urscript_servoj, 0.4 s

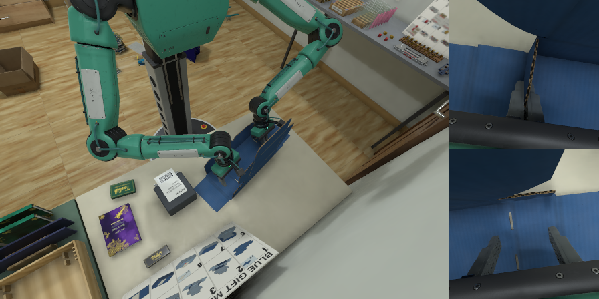R joints 29 25 -53 101 31 -83 42, 543 -93 852, 26 13 -96, 20 -98 -8, 70. L joints 68 34 -118 108 28 -66 109, 506 154 820, 44 6 -90, 14 -99 0, 2. Torso joints 773. Base. Camera 749 -364 1613, -36 37 -86, 61 79 9
servoj([0.5006, 0.4435, -0.9269, 1.7618, 0.5364, -1.4428, 0.7367]) # right
rq_move(93) # right
servoj([1.1899, 0.5910, -2.0509, 1.8827, 0.4845, -1.1564, 1.8948]) # left
rq_move(250) # left
set_torso([0.773])
set_base([0.000, 0.000, 0.0000])

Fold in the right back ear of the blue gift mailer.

servoj([0.4659, 0.6154, -0.7938, 1.7270, 0.7631, -1.2448, 0.5224]) # right
servoj([1.1767, 0.5855, -2.0557, 1.8513, 0.4842, -1.1269, 1.8877]) # left
rq_move(255) # left
set_torso([0.772])
